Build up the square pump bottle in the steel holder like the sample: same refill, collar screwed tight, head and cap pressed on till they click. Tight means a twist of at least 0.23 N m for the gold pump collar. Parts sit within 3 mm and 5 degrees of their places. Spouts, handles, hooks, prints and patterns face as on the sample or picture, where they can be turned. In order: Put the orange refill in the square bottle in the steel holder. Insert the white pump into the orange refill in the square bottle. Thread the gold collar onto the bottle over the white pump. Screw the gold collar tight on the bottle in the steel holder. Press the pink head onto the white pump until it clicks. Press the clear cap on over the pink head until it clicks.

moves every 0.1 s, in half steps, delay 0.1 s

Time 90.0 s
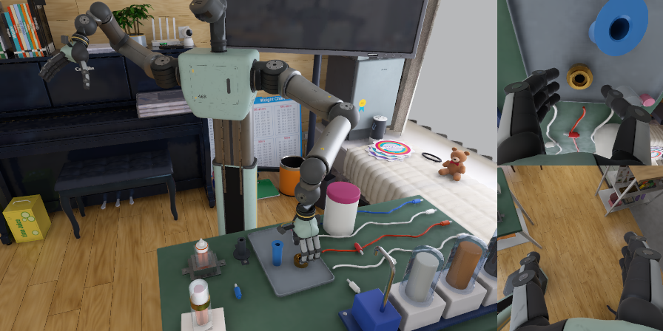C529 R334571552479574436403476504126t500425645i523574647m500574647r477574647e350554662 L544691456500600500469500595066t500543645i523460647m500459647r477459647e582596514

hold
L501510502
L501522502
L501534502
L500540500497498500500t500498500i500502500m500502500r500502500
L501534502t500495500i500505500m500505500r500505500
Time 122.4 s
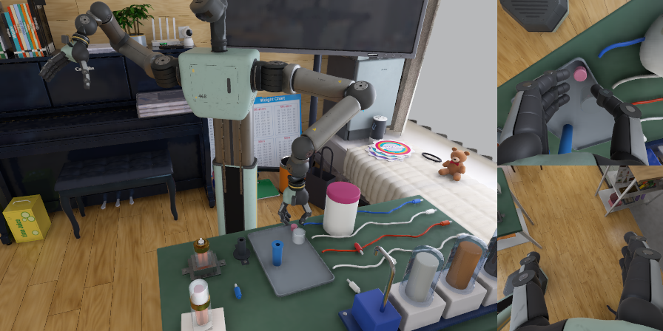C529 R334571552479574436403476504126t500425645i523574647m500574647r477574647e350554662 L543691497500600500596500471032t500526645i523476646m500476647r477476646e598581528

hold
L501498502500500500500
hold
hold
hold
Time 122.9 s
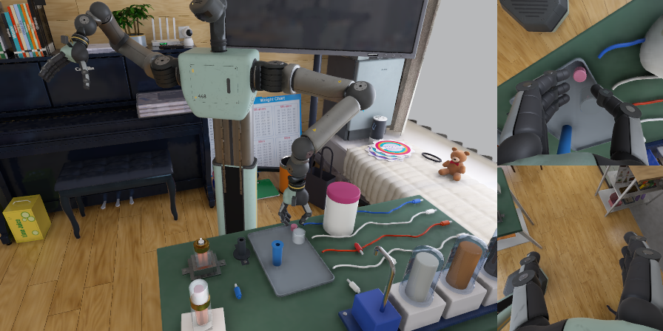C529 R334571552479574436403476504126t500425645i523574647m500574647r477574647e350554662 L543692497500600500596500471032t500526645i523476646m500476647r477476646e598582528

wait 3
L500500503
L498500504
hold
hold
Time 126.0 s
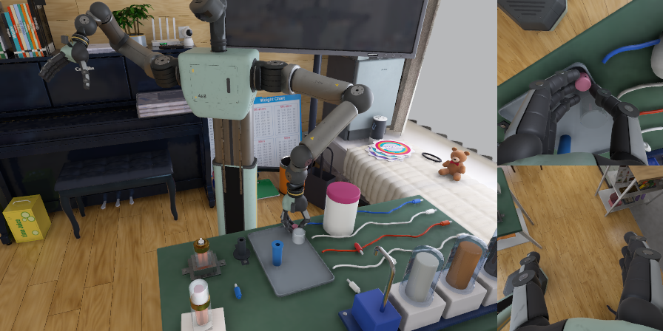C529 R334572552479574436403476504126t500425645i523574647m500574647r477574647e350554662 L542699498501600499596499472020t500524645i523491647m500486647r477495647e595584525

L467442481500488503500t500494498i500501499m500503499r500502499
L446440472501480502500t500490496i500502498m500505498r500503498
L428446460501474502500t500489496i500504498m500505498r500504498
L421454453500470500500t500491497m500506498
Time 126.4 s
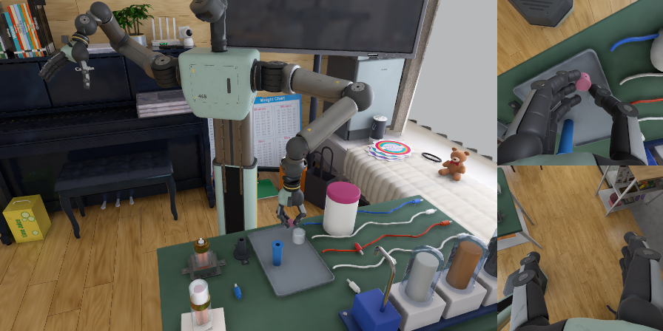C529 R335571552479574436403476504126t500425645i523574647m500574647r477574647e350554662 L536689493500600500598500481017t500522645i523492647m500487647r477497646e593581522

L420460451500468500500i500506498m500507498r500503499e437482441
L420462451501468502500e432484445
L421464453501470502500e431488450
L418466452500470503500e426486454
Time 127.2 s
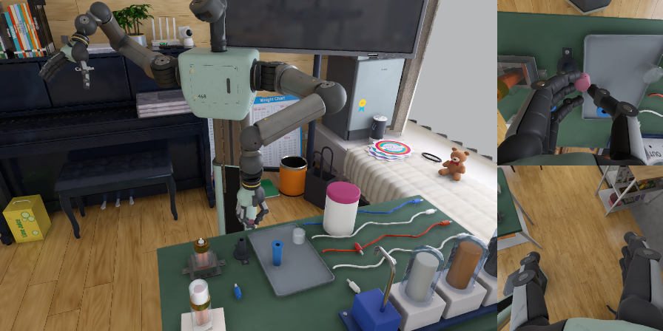C529 R334571552479574436403476505126t500425645i523574647m500574647r477574647e350554662 L497672470498600500595502531016t500520644i523492647m500486647r477501644e558572498

L417478451498468501500e411488474
L418480450498468501500e407482479
L417482448500468503500e399488485
L425488455500470503500e408506491
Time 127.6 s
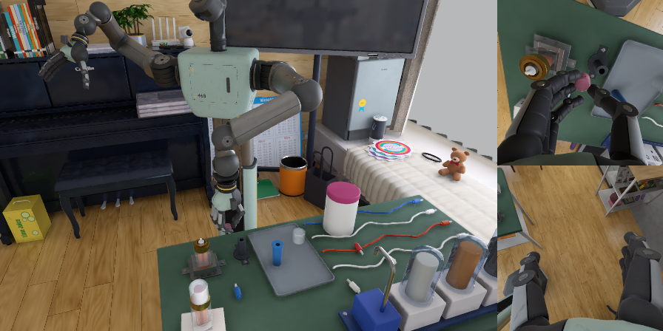C529 R334572552479574436403476504126t500425645i523574647m500574647r477574647e350554662 L478667458497600500584503554016t500520644i523492647m500486647r477501644e537570493

L433490459498474501500
L453496472498480501500
L474500484498488501500
L491500494498494501500
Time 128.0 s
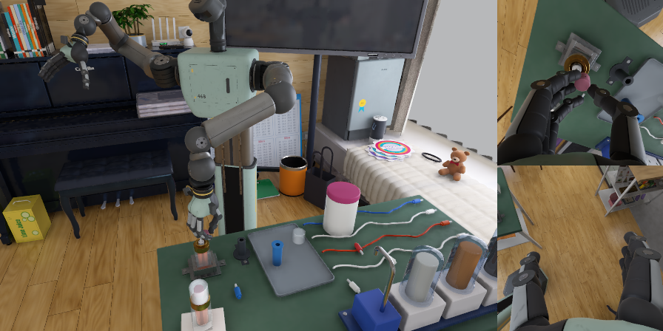C529 R334572552479574436403476505126t500425645i523574647m500574647r477574647e350554662 L465666450497600499574503567016t500520644i523492647m500486647r477501644e525571493

hold
hold
hold
Lt500493498m500508497
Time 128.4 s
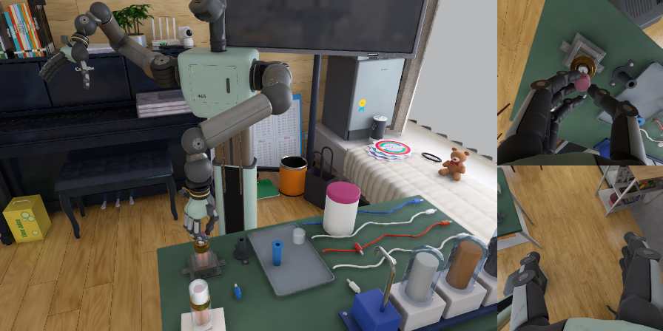C529 R334571552479574436403476504126t500425645i523574647m500574647r477574647e350554662 L464666449496600498572504569016t500520644i523492647m500486647r477501644e523572493

hold
hold
hold
hold
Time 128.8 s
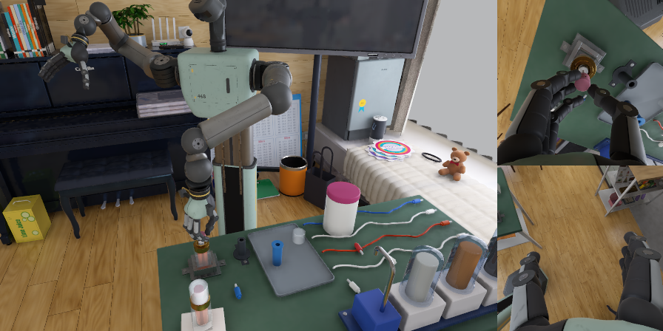C529 R334572552479574436403476504126t500425645i523574647m500574647r477574647e350554662 L464666449496600498572504569016t500521644i523492647m500487647r477501644e523572493

hold
L504498502
L506498501
hold
L504498502
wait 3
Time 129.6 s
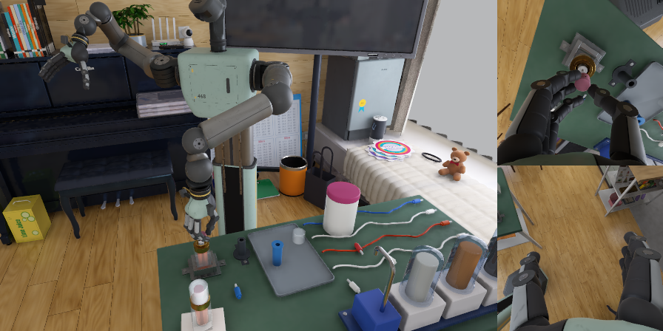C529 R334572552479574436403476504126t500425645i523574647m500574647r477574647e350554662 L464666449496600498572504569016t500521644i523492647m500487647r477501644e523572493

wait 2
L501498504500506500500
L496498505500514500500
L495498506500518500500
L495498506500518500500
L497498507500518500500
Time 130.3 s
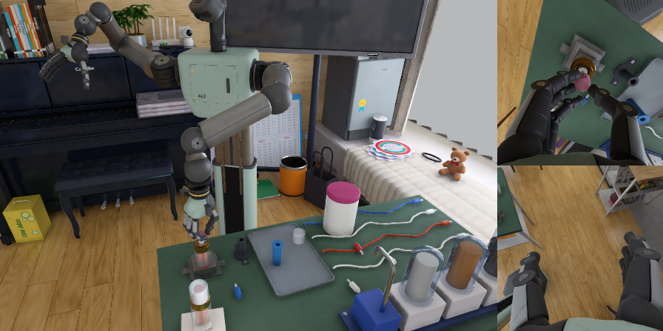C529 R334572552479574436403476504126t500425645i523574647m500574647r477574647e350554662 L463666450496600499579504561016t500521644i523492647m500487647r477501644e522571493

L499500506500516500500
L501504504
L501506502
L504508502
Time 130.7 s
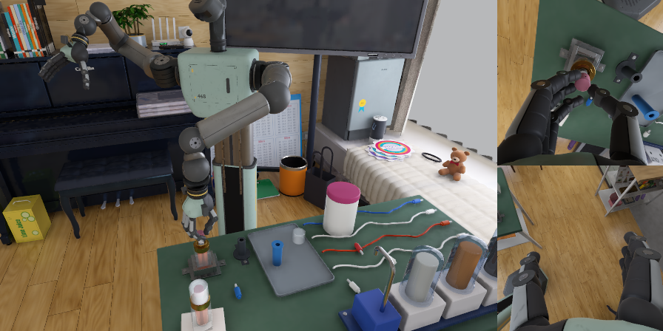C529 R334571552479574436403476504126t500425645i523574647m500574647r477574647e350554662 L462666451496600499584504554016t500521644i523492647m500487647r477501644e521571493

L504510502
L504510502
L504508502
L503508500
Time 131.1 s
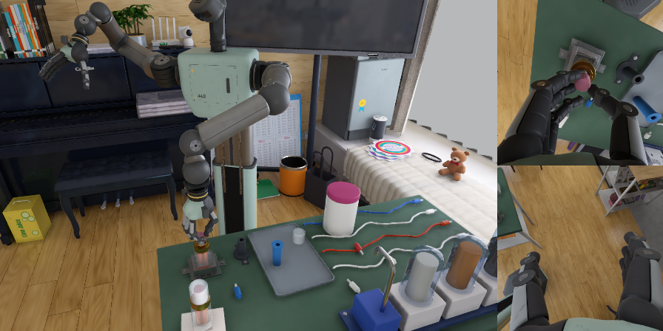C529 R334571552479574436403476504126t500425645i523574647m500574647r477574647e350554662 L462668451496600499584504554016t500521644i523492646m500487647r477501644e521572493

hold
hold
hold
hold
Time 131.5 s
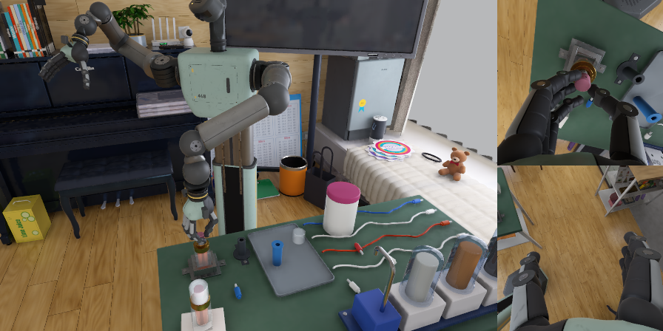C529 R334572552479574436403476504126t500425645i523574647m500574647r477574647e350554662 L462668451496600499584504554016t500521644i523493646m500487646r477501644e521572493

L502512503494500499500t500491498i500506498m500509497r500501500
L502516506492500499500t500490497i500507497
L503516505
hold
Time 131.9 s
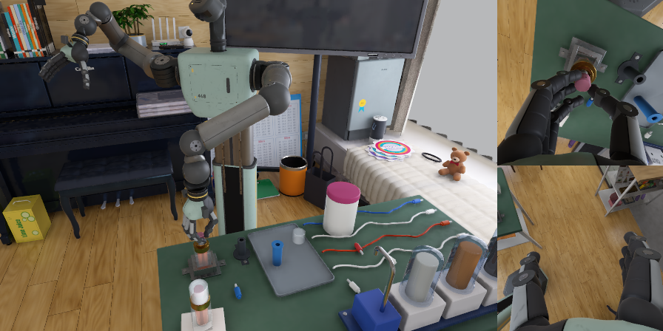C529 R334571552479574436403476504126t500425645i523574647m500574647r477574647e350554662 L462669451497600496584505554015t500520644i523493646m500487646r477501644e522572493

hold
hold
hold
hold
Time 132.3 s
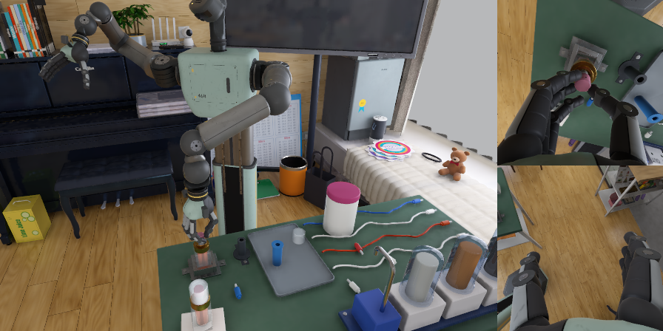C529 R334572552479574436403476504126t500425645i523574647m500574647r477574647e350554662 L462669451497600496584505554015t500520644i523493646m500487646r477502644e522573493

hold
L503518505497498502500t500483494i500509497m500513495r500504498
L505520504495494503500t500477490i500513495m500516493r500508496
L506522505493494505500t500476489m500514495
L506524505495494506500t500476489i500513494m500515494
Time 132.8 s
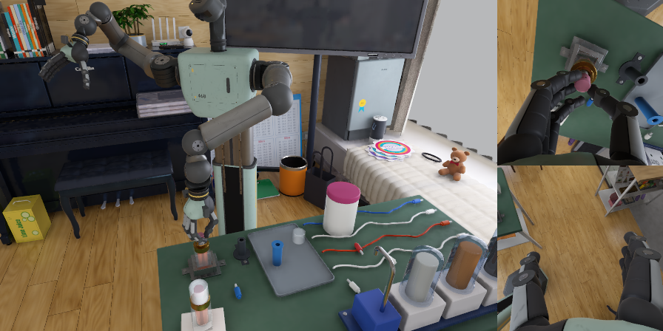C529 R334571552479574436403476504126t500425645i523574647m500574647r477574647e350554662 L462669451495600493583508556014t500519643i523493646m500487646r477506642e525573493

hold
L504520502498498501500
hold
hold
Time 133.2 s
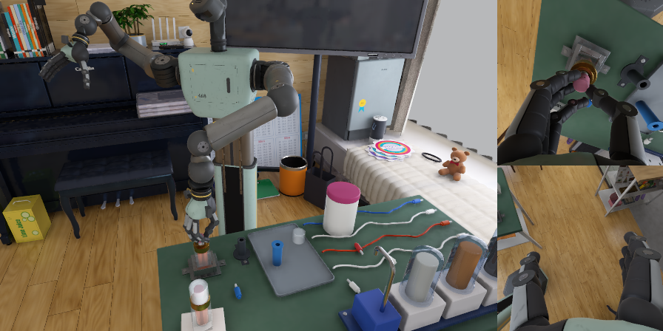C529 R334571552479574436403476504126t500425645i523574647m500574647r477574647e350554662 L462670451492599491581512557013t500517642i523492646m500486647r477509641e527574493

hold
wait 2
L501512502503500498500t500483493i500512495m500514495r500497501
L500508500505500494500t500487495i500510496m500512496r500496502
L500506500507500493500t500489497i500509497m500511497r500495503
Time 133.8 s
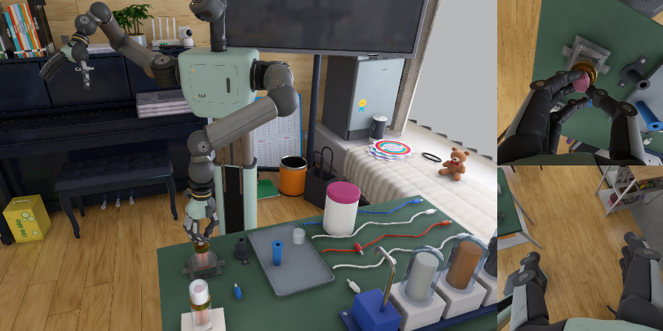C529 R334571552479574436403476504126t500425645i523574647m500574647r477574647e350554662 L462670451493599492581511558014t500517642i523491646m500486647r477509641e527574493

L500502500508500494500t500490497i500508497m500510497r500495502
L501502502505500497500t500491498i500507498m500509498
Lt500491497i500506498m500508498r500497501
Lt500492497m500507498
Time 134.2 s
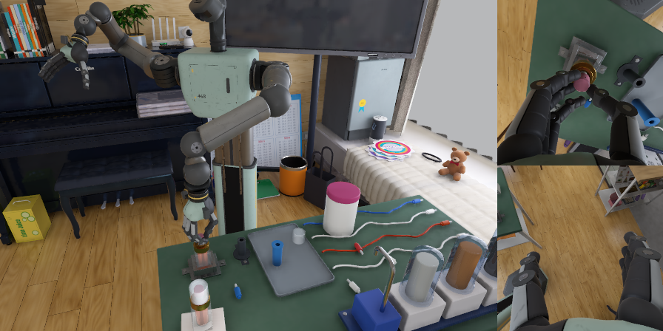C529 R334572552479574436403476504126t500425645i523574647m500574647r477574647e350554662 L462670451497600497582505558015t500519644i523492646m500486647r477504643e522574493

Li500505498
Lr500499501
Lt500492498
Lt500493498m500506498
hold
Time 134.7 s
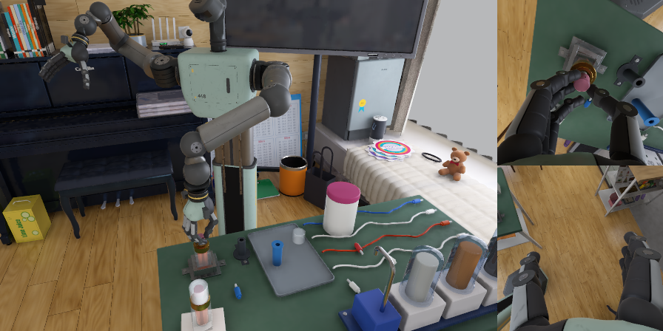C529 R334571552479574436403476504126t500425645i523574647m500574647r477574647e350554662 L462670451497600496582505558016t500519644i523492647m500486647r477501644e522574493

hold
L504504502501498504500
L504504502499498508500
L504504502499500506500
Lt500494498i500503499m500504499
